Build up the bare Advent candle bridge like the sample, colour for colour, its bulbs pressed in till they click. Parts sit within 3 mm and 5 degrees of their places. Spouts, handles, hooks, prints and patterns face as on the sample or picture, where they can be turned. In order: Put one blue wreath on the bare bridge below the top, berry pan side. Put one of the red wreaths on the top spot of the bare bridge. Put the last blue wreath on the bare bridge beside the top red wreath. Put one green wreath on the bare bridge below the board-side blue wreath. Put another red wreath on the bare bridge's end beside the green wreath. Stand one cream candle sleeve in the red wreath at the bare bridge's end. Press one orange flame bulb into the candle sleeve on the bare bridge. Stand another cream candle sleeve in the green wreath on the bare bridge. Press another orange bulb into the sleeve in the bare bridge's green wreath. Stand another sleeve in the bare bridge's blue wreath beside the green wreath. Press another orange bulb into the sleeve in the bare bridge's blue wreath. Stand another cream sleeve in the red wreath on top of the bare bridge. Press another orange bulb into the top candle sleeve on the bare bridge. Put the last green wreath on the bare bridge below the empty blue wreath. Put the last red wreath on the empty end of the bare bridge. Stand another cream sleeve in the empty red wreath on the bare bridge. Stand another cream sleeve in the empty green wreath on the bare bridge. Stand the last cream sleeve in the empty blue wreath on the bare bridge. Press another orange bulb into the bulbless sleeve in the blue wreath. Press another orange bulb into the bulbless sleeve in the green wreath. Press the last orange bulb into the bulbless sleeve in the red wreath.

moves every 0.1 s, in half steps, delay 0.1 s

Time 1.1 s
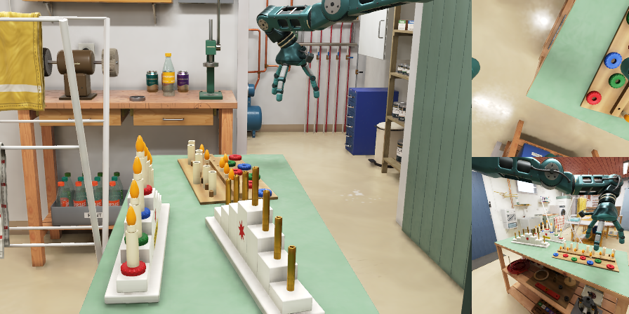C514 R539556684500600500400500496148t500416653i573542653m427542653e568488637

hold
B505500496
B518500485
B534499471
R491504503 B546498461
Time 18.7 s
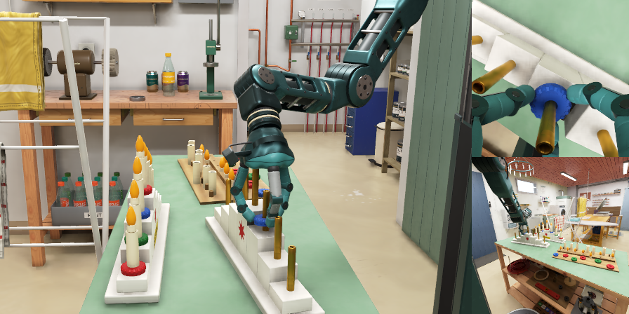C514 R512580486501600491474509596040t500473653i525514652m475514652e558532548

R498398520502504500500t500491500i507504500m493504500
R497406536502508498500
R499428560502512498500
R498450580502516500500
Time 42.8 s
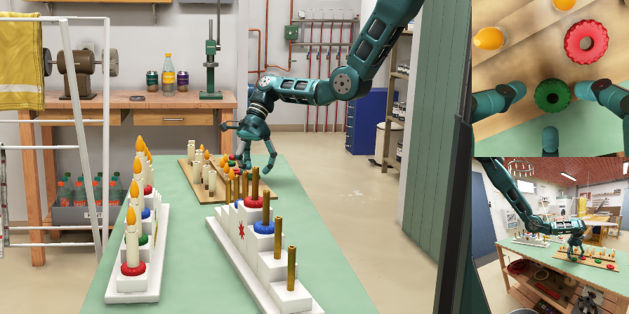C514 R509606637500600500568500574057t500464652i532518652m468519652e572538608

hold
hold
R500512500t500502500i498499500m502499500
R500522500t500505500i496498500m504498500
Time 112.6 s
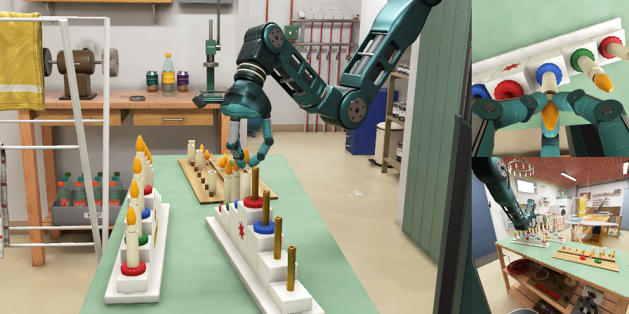C514 R502567516500600502550498587008t500488651i510506651m488507651e559546558

R500536500
R498538500
R498536500
R498528500
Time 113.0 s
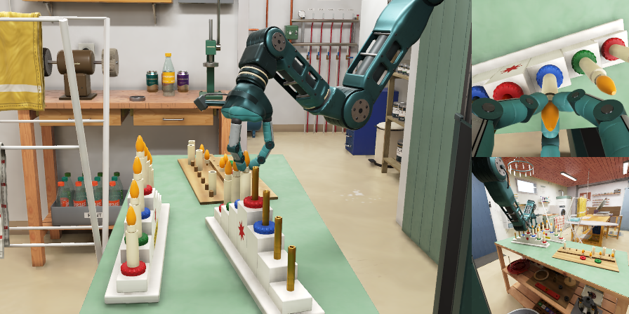C514 R503568516498600501550500587008t500488651i510506651m488507650e559546558

R498518500
R498510500
R498504500
R500502500
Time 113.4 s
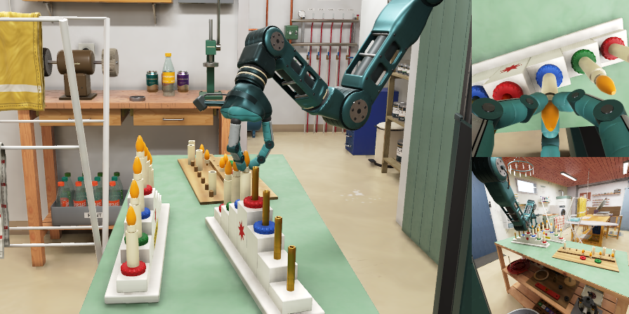C514 R502568516499600502550499587008t500488651i510506651m488507651e559546558

hold
hold
Rt500510495i486492491m514492492
R498500500t500501500i499500500m501500500
Rt500499500i501500500m499500500
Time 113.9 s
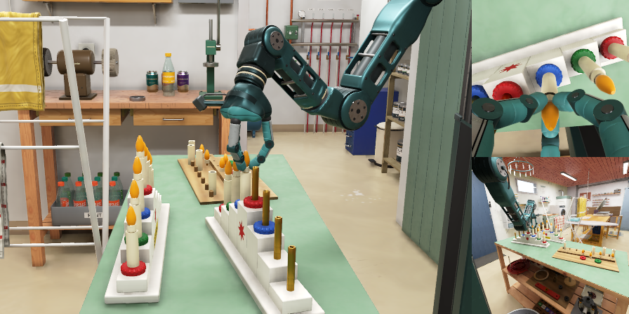C514 R503568516499600502550498587009t500487651i510506651m488507651e559546558

R498494500t500499500i501501500m499501500
R500472502t500498499i501501499m499501499
R498446502t500498499i502501499m499501499
R496418504t500491500i509505500m493504500
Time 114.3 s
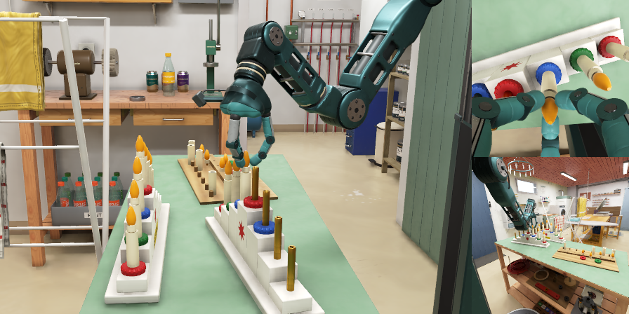C514 R502564516500600502550498587015t500484651i513507652m485509652e558546557

R494404510t500490501i510506501m492505501
R487414524
R479438537t500497501
R467472557500500498500
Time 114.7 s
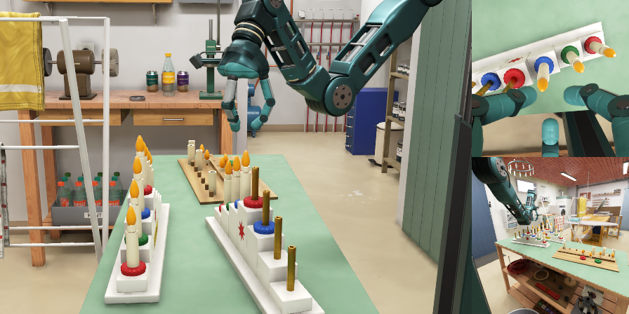C514 R500545521499600502550498586035t500475652i522513652m477513652e547536555

R458498575
R456522589500498498500t500499500
R458538593
R464548591
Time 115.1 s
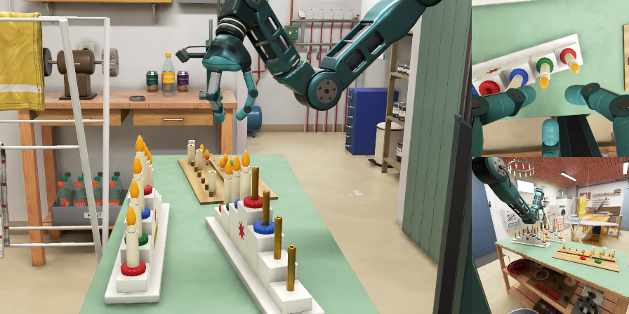C514 R492547536501600502549498587036t500474652i523513652m477513652e544536562

R468554589
R472556591498498502500
R474558591
R480560592
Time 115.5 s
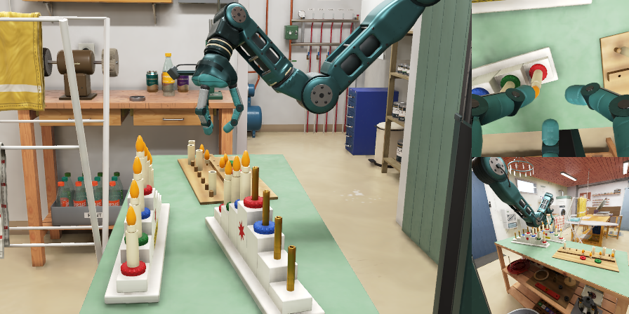C514 R485558555500600501549499587036t500473652i523513652m477513652e545540575

R484560590
R486560590500500500500
R490562590
R494562590500498500500
